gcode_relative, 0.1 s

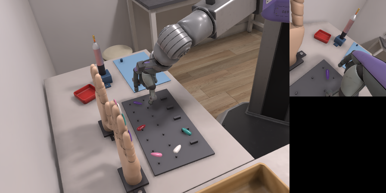R 623 -342 835, 18 -5 -98, -44 -90 -4, 43, tips 15 5 121, 15 90 121, 6 37 87, -8 31 79, -18 32 70. Base. Camera 1126 35 1312, -64 -47 -61, -52 85 -11

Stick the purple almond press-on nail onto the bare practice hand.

G91 G1 X-1.6 Y0.0 Z0.8 A0.1 B1.0 C4.1 S42.9
